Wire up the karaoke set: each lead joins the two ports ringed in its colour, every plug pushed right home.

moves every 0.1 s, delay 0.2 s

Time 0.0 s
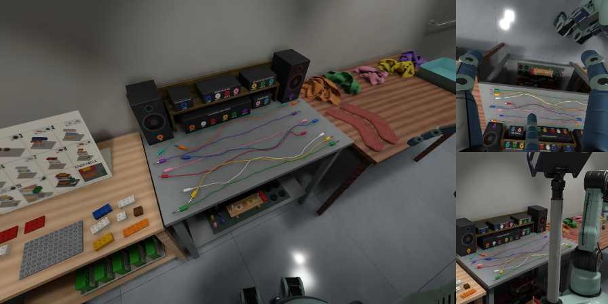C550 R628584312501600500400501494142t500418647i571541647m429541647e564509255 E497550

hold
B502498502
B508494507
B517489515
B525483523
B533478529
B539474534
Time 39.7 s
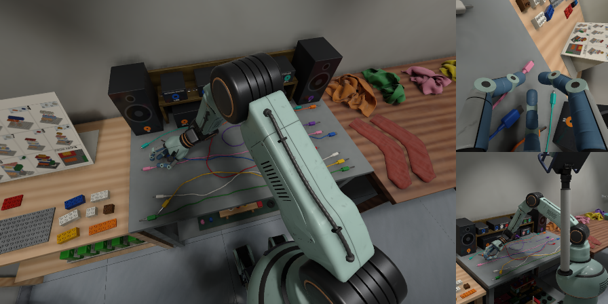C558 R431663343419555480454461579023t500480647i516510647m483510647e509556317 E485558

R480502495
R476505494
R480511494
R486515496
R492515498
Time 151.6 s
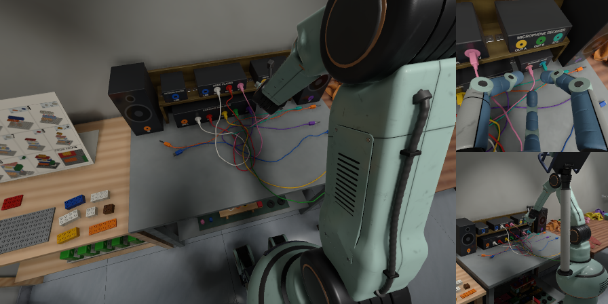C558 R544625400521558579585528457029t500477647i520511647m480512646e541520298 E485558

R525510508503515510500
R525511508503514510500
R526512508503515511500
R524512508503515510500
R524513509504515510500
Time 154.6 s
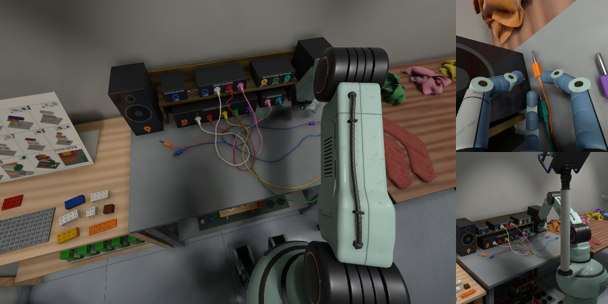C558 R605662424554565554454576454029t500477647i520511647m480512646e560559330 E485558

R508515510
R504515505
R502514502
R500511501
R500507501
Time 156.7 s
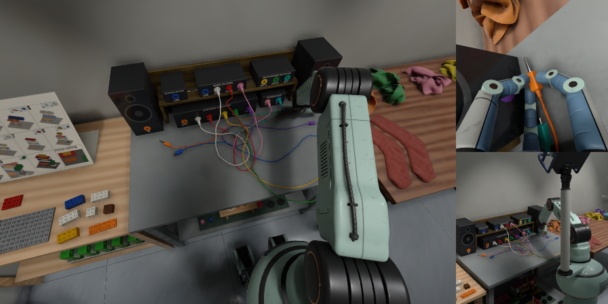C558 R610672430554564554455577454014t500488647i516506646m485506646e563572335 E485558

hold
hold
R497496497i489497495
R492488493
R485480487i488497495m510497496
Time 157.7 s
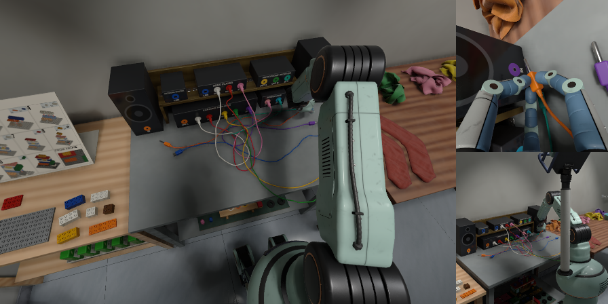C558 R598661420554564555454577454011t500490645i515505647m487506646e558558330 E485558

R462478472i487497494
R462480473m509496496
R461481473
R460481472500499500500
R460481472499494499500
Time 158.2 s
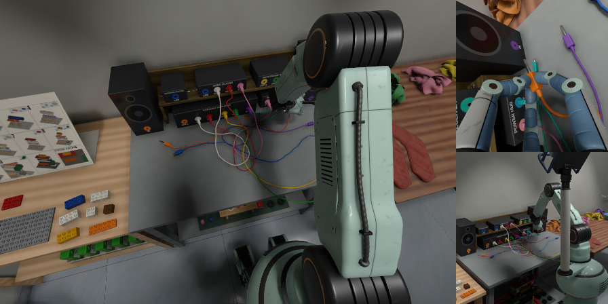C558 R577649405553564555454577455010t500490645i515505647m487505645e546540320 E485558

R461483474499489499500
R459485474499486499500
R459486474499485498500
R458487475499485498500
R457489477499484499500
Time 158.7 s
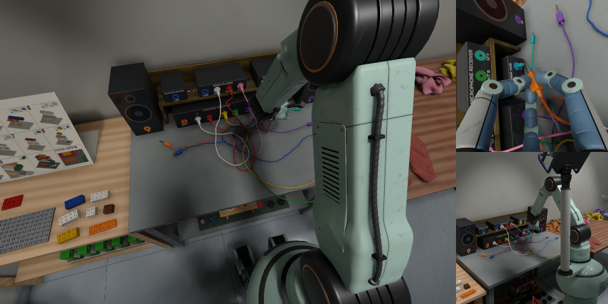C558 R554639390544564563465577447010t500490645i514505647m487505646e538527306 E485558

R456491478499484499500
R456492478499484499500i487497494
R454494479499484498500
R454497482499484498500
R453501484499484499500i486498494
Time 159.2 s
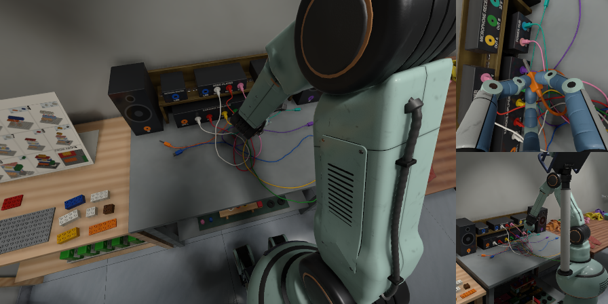C558 R530634377526563573485577438010t500490645i514505647m487505646e533519294 E485558

R453504486500484499500
R452507489500484499500t500503499
R452510491500484499500i487497494
R453513495500484499500
R453517498500484499500
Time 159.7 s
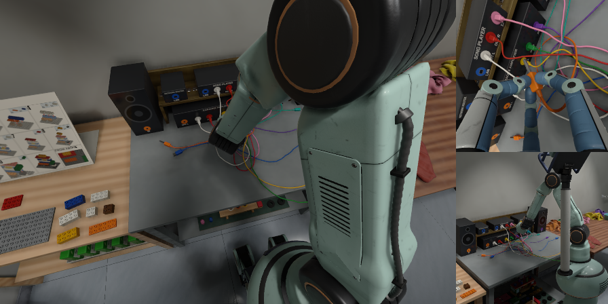C558 R503635369505563577507577437010t500490645i514505647m487505646e526519290 E485558

R454520501500484499500
R455523505500483499500
R458526508501483499500
R460528511501484499500
R462529514500487499500
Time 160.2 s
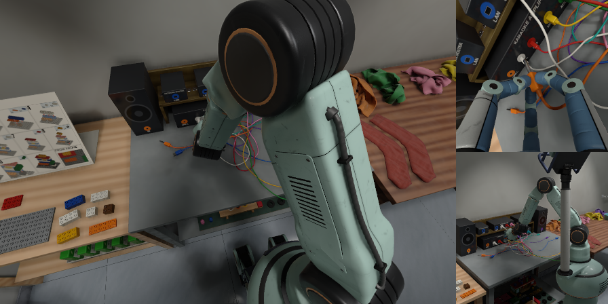C558 R477646369484563576528577442010t500490646i514505647m487505646e515527296 E485558

R466529516500490500500
R472526516i486497493
R479521516
R486515514
R492509512i487498494
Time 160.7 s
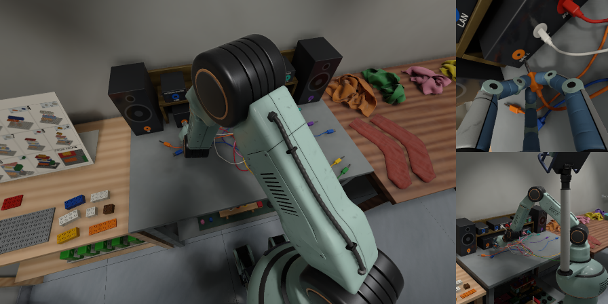C558 R458661377472563572539577449010t500490646i514505646m487505646e505543305 E485558

R496504507t500502499i488499495m508497496
Rt500501500i490499496m507498498
R500500500m507498497
Ri489499495
Rm507497497
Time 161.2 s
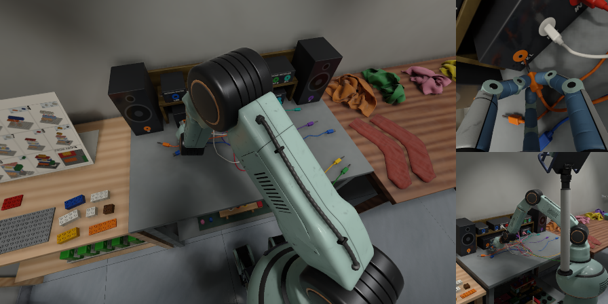C558 R454664381471563572539577449011t500490646i514505647m486506646e502549308 E485558

hold
hold
hold
hold
hold
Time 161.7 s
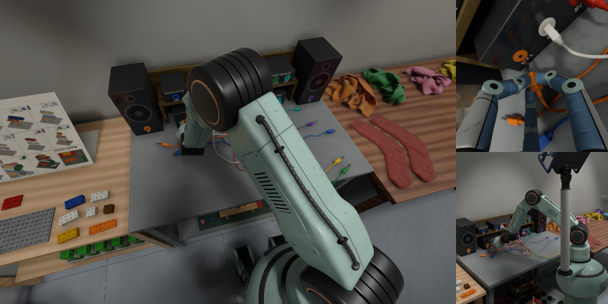C558 R454664381471563573538577449011t500490646i514505646m486505646e502549308 E485558

hold
R499501501500498500500
R498501503500495499500
R498501505500494499500
R498501506499494500500
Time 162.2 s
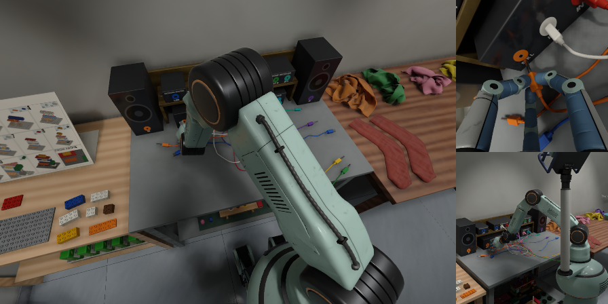C558 R454665381470563572540577450011t500490646i514505646m486505646e502549308 E485558

R498500506499495500500
R499500507
R499500506
R499500504
R499500502
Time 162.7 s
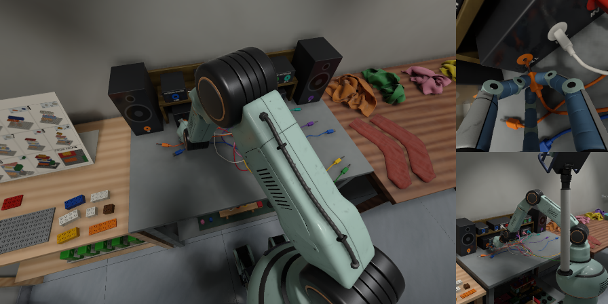C558 R453665385465564569544576452011t500490646i514505646m486505646e504550310 E485558

Rt500501499
Rm508497496
hold
hold
hold
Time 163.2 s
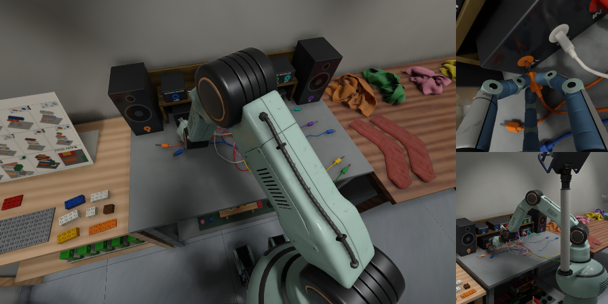C558 R453665385465563569544576452011t500489646i514505646m486505646e505550311 E485558

hold
hold
hold
hold
R499500503t500502499i488498494m509497496
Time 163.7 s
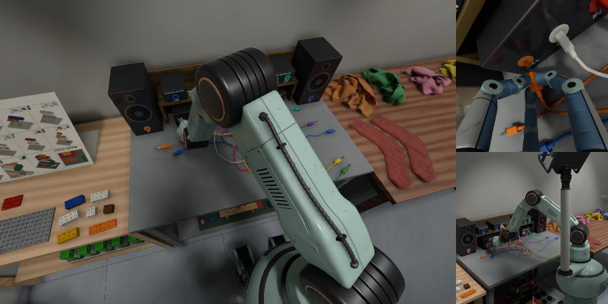C558 R453665385465563569544576453011t500489646i514505646m486505646e504550311 E485558

R498500506t500506497i483495491m514494493
R498500507t500508496i481494490m516493491
R498500508
R497500509t500508496i479493488m518492489
R497501509t500509495i478491486m520491488
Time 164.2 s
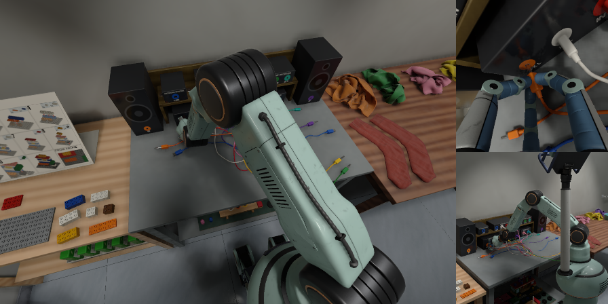C558 R452665388465564569544576452009t500491645i513505646m486505646e504551311 E485558

R498501509t500510494i476490484m522490486
R498500509t500509495
R497501509i477489485m523490486
R497501508t500508496
R498500507m523491486
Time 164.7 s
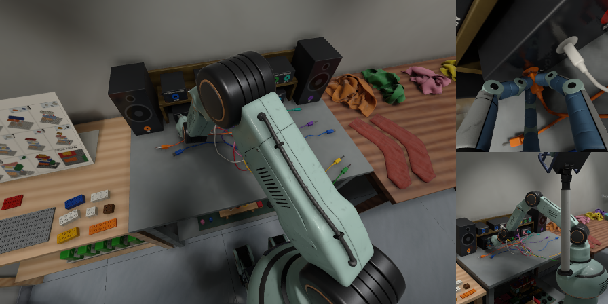C558 R451665391465564569544576452008t500493644i513506646m487505645e504552312 E485558

R498500507
hold
R498501506
hold
hold
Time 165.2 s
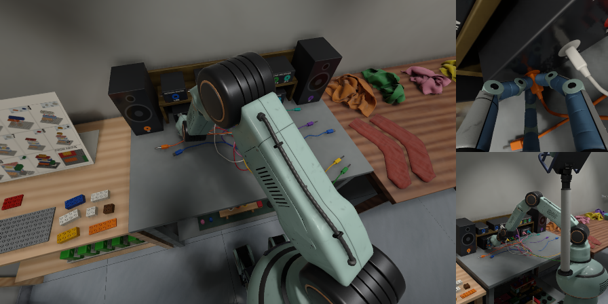C558 R451665392465564569545576452008t500493644i513506646m487505645e504553313 E485558

R500501502t500504498i488494494m513495494
R501500499t500500499i499500500m501500500
R501500499t500498500i502502500m498501500
Rt500496500i503503500m497502500
R501501498t500492501i504503500m496503500
Rt500491501i504503500m496505500
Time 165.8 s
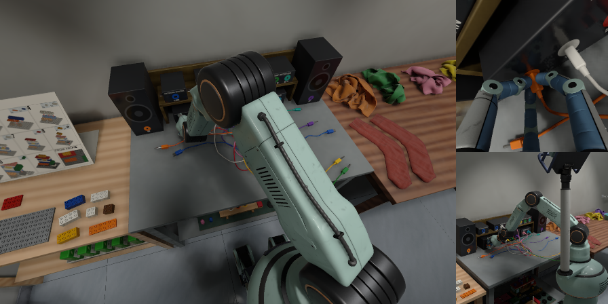C558 R451665391465563569544576453011t500491644i514507646m485506646e505553312 E485558

R501500498t500493501i501501500m497505500
Rt500496501i500501500m500502500
R500500500t500498501m501500501
hold
R500499499
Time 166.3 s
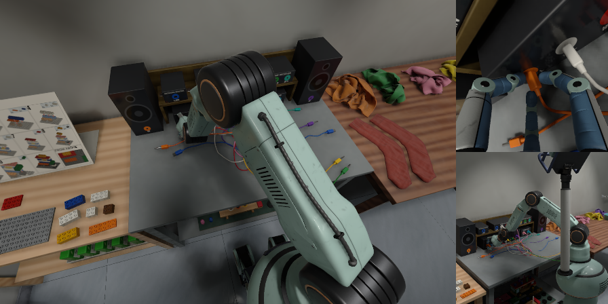C558 R452665391465563569544576453025t500480646i518510646m481510646e505552312 E485558

R501495494t500499501m501500500
R503489488
R510482482
R518478477
R527477476502501497500
R535477477504503492500
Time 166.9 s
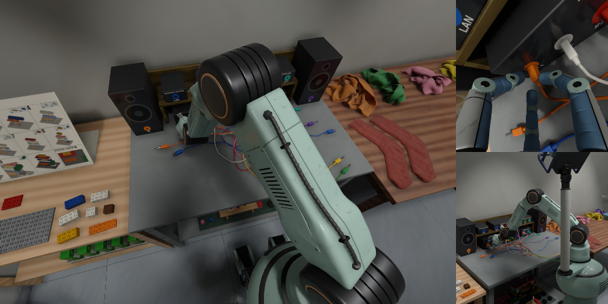C558 R454660386465563569544576453025t500479647i517510646m482510647e506547309 E485558

R541479479505505488500
R544482482505507486500
R546485486504507485500
R548488488503507484500
R550490490503507484500
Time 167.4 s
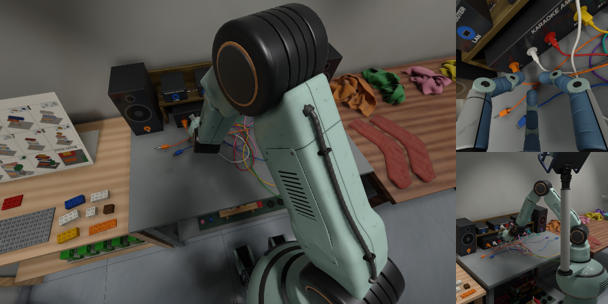C558 R474648374479562575552572455025t500479647i517510646m482510647e514531300 E485558

R550491492502507484500
R550493495500507484500
R550495497499507484500
R551497498499507484500
R551498499498507484500
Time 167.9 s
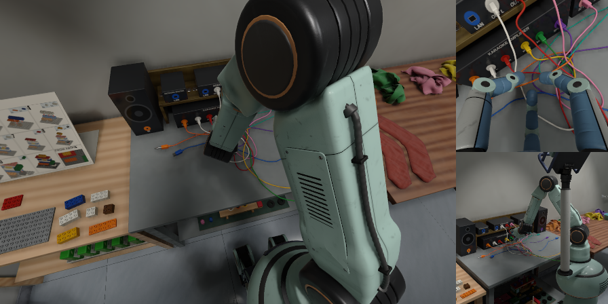C558 R501643369506561579565557450025t500479647i518510646m482510647e520524295 E485558

R551500500496507484500
R551502502495507484500
R550504504495507485500
R549505506494507486500
R550506507493507486500
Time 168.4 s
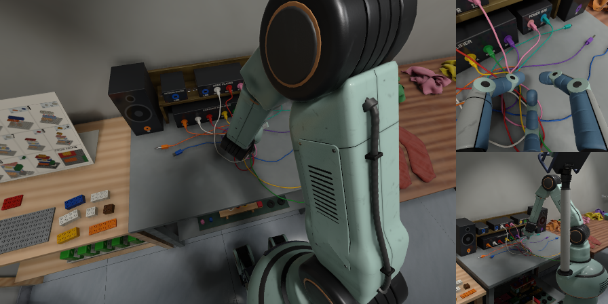C558 R530642369533560573572534439025t500479647i517510646m482510647e526524298 E485558

R550508508492507487500
R548510509491507488500
R548511510490507488500
R547512511489506489500
R547514512489506489500
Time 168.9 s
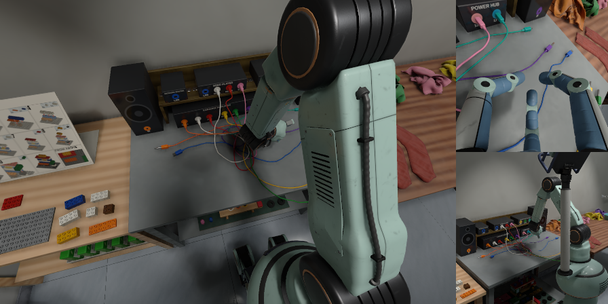C558 R558646372557558559569507428025t500479647i517510646m482510647e533529307 E485558

R546515513489506490500
R545516514488506491500
R545517515487506493500
R544518514487506494500
R539517512490505495500
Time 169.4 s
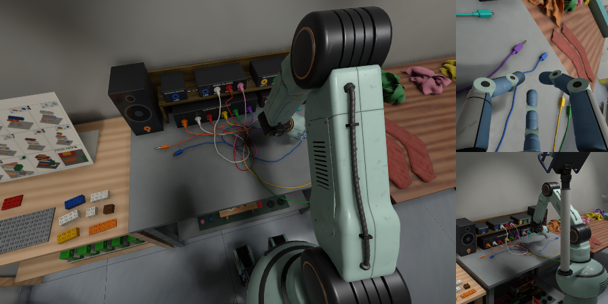C558 R585654379574555539558477422025t500479647i517510646m482510647e542540319 E485558

R533514510494503497500
R526510507497501498500
R519507504
R510504502
hold
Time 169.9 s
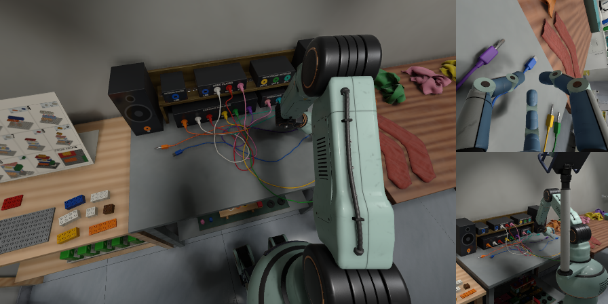C558 R606662385580555523549460423025t500479647i517510646m482510647e551552327 E485558

R500500500
hold
R501500500
R506500502
R513500504
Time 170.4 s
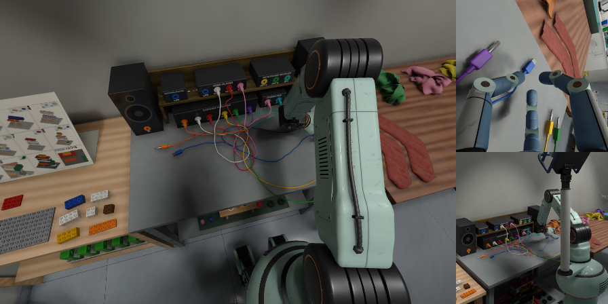C558 R608663385581554524550460423025t500479647i517510646m482510647e553554328 E485558

R520502506
R524505507
R520510505
R513514504
R507514502
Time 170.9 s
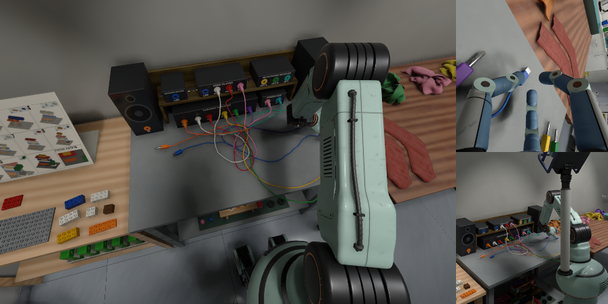C558 R618665388581554524549460423025t500479647i517510646m482510647e558556329 E485558

R503513500
R501511500
R500508501
hold
R499502499t500499500i501500500m499500500
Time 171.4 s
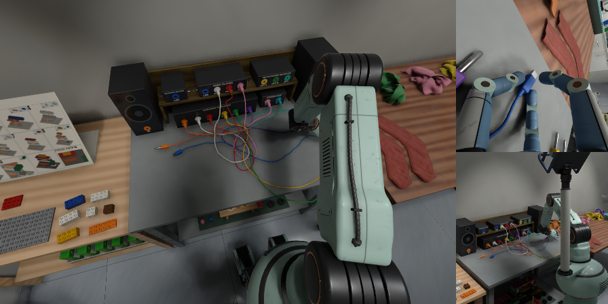C558 R621671389581554524549460423025t500480647i517510646m482510647e561562332 E485558

Rt500498500
hold
Rt500504500i496498500m503497500
R500503499
R500504499m503497500
R500504500t500499500i496498500m499499500
Ri496498500
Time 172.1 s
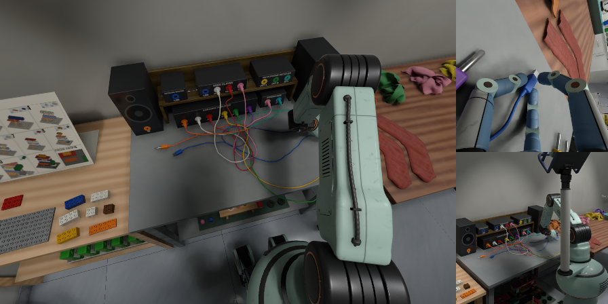C558 R621672389581554524550460423018t500484646i515509646m486510646e561563332 E485558

Ri496498500
Ri496498500
Ri496498500
Rt500497501i496498500
Ri496497500
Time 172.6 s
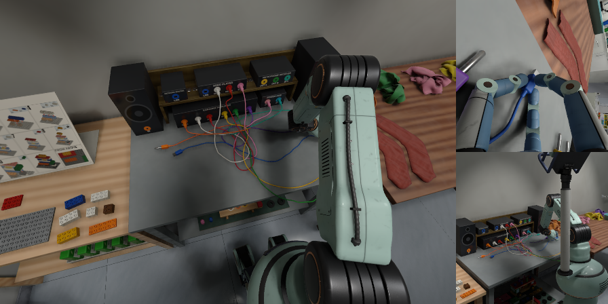C558 R621672389581554524549460423014t500485645i510506647m486511646e561563332 E485558

Ri496497500
R499501499i499499499
R496496499t500501500i496498497m503496498
R491489499500499501500t500505498i492496494m507494496
R481481500500495500500i493496496m507496497
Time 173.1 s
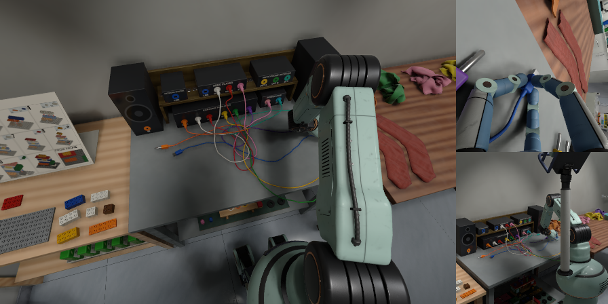C558 R620672389581554524549460423012t500483646i507504647m485510646e560563332 E485558

R472476499500490500500t500504498i497498498m504497498
R465474499500487500500
R461473499500485499500
R458474499500484499500t500504498i497497498m505497498
R457475498500484499500t500505498i496497497m506496497
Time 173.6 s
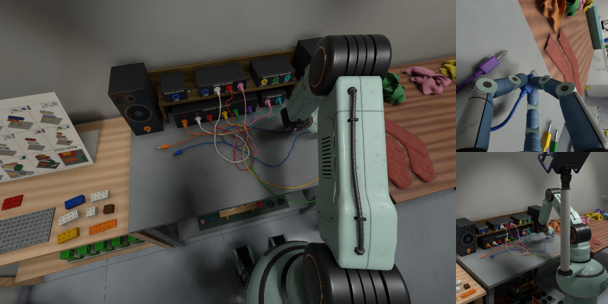C558 R606660389576554537562460432008t500484645i504502645m487509645e554551327 E485558

R456476498500484499500i497497498m505497498
R457478499501484500500i496497497m506496497
R456478499501484500500t500506498i495496497
R456478498500483500500
R455479498500483500500
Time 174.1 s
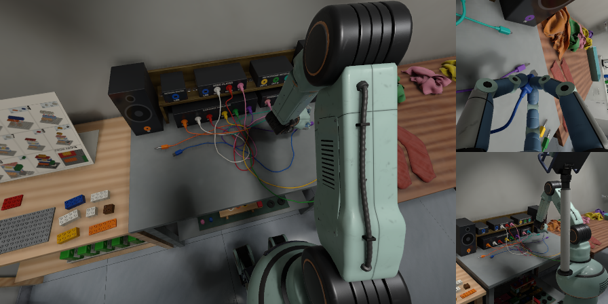C558 R581647388561552559579460454008t500484645i504502645m487509645e545537317 E485558

R455480499501484500500t500506497m506495497
R454480500501484499500
R455481499500484499500
R455483499500483500500
R453484499501483500500
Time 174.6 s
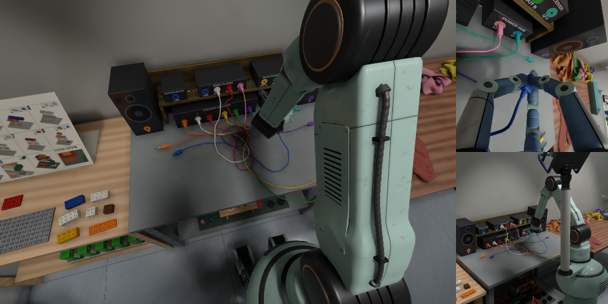C558 R555635388541551576589459479008t500485645i504502645m487509646e538526305 E485558

R453487500501484500500
R452489501501484500500t500505498i497497498m505496498
R452492502501483501500i496497498m506496497
R452494503501483501500t500506497i496496497m507495496
R452498504500483500500
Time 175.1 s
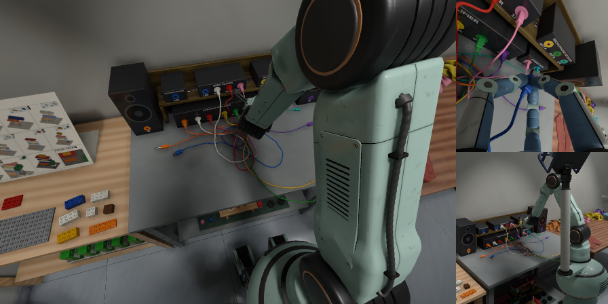C558 R528628388516549585591458507008t500485645i504502645m487510646e534521297 E485558

R451502506500483500500m506495497
R452505508501484501500
R453509510501484501500
R455512513501487500500
R458513516500492500500
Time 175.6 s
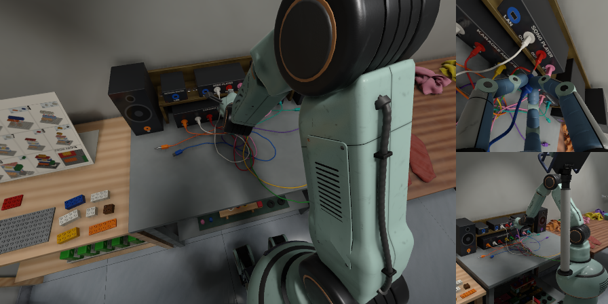C558 R500628391489548587584458534008t500485645i504502645m488510646e529522297 E485558

R465512517500496501500
R473511517
R483509516
R490506513t500505497i497498498m504496497
R496503507t500504498i498498499m503496498
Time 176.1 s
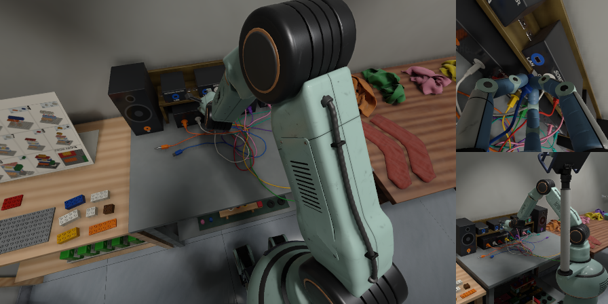C558 R481634399480548585580458543008t500485645i504502645m488510646e521532305 E485558

Ri499498499
hold
hold
hold
R500500503501501500500
R500500505501502501500
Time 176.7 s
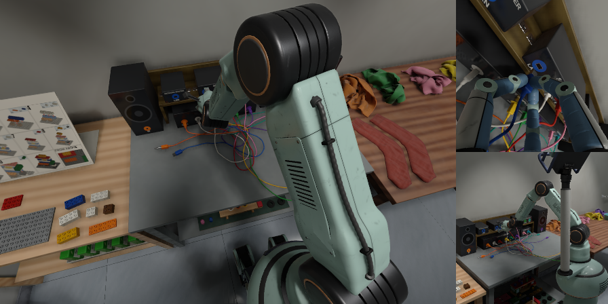C558 R479636402480548585580458543008t500484645i505502645m487509646e519535307 E485558

R499500506501503502500
R499501507501504502500
R498501508501503501500
R497500508501502501500
R498500506
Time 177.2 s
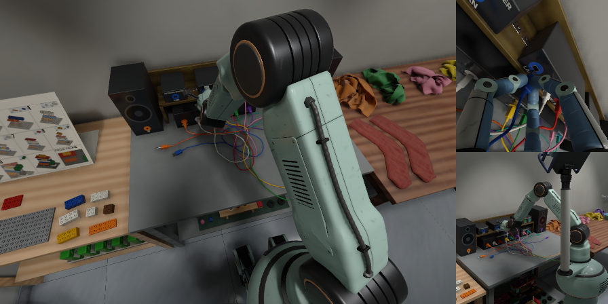C558 R479636405483546587583460538008t500484645i505502645m487509646e518536308 E485558

R499500505
hold
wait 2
Rt500506497i497497498m505496497
R499500502t500511495i491494494m511492494
R499500504t500515492i485491489m517489489
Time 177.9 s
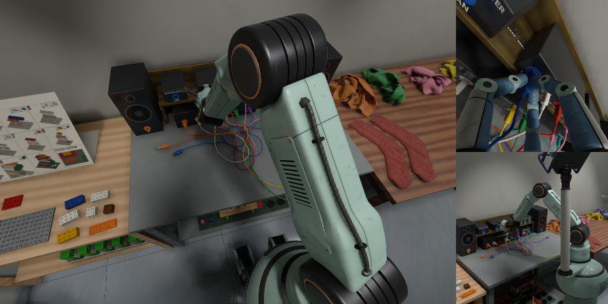C558 R478636408483545588584460537008t500484645i505502645m487509646e517538309 E485558

R499500505t500515492m518488489
R499501505
R499502506m517488489
R498502507
R498502507
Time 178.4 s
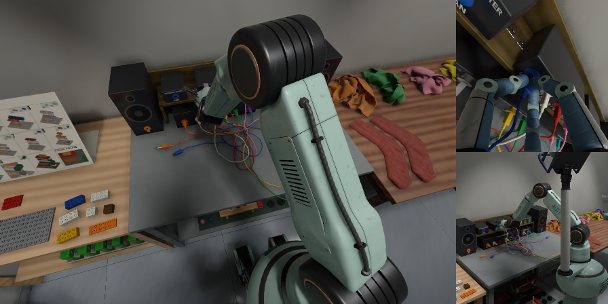C558 R478635409483545588584460537006t500486644i503501644m488509645e517539310 E485558

R499502507
R499502507
R498502507
R498503507
Ri488491491
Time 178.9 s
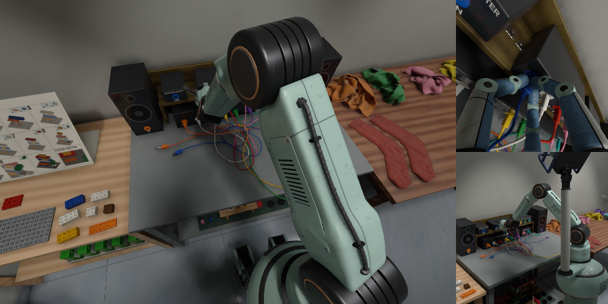C558 R477635410483545588584460537006t500486644i503501644m488509645e517540311 E485558

hold
R499502507
hold
R499502505t500508496i494496496m509494495
R500501501t500501500i500500501m501500500
R501500499t500498500i502501500m498501500
R501500499t500496500i503502500m497502500
R501500499
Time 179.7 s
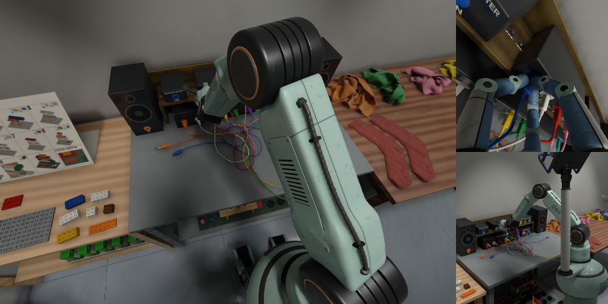C558 R477636410483545588584460537007t500485644i503502644m487510645e517539310 E485558

R501500498i502501500
R500499498i504502500m500499500
R500500498t500500501i510506502m499499501
Rt500499502i510506502m498499501
R500500500i508505502
